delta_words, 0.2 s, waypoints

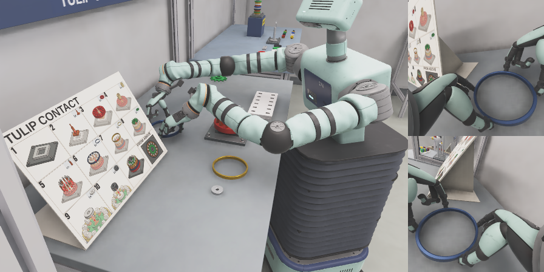R -170 541 1017, 22 91 -36, -85 0 -52, 45, tips 10 0 105, 11 78 105, 5 37 60. L -118 543 931, -21 91 36, 85 0 52, 45, tips 10 0 104, 11 -78 105, 5 -36 58. Base. Camera 563, 0 51 86, 100 -1 0

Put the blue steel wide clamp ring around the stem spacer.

R right 9 up 21 near 1 tipaway 0 close 15t503505501i502494501m500500497 L right 7 up 21 away 1 cw 1 close 15t502494501i502506501m500499498 B500500500
